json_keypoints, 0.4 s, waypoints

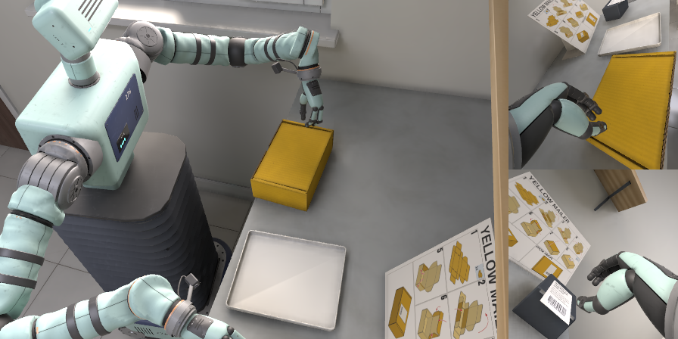R 480 -471 164, 62 -23 -75, 70 -26 67, 30, tips 13 18 104, 17 61 105, 4 60 105. L 523 171 136, -24 -4 -97, -67 73 14, 12, tips 12 -27 105, 18 -52 106, 3 -52 105. Base. Camera 615 -694 952, -19 63 -76, 98 18 -9
{"right": {"points": [404.9, -443.2, 253.2, 462.4, -465.0, 147.2, 497.2, -477.7, 180.3], "thumb": [12.7, 18.0, 104.1], "index": [17.4, 60.5, 104.8], "middle": [3.9, 60.2, 104.8]}, "left": {"points": [552.7, 175.9, 252.3, 512.7, 183.2, 138.3, 534.2, 159.7, 133.8], "thumb": [12.5, -27.1, 104.5], "index": [18.2, -52.2, 105.6], "middle": [3.5, -51.5, 104.9]}, "base": [0.0, 0.0, 0.000]}

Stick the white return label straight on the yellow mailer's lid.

{"right": {"points": [396.3, -445.2, 182.9, 477.5, -474.7, 95.9, 503.1, -484.5, 137.4]}, "left": {"points": [552.1, 175.9, 252.7, 512.0, 183.4, 138.7, 533.8, 159.5, 134.1], "thumb": [12.6, -27.0, 104.5], "index": [18.2, -52.1, 105.6]}, "base": [0.0, 0.3, 0.000]}
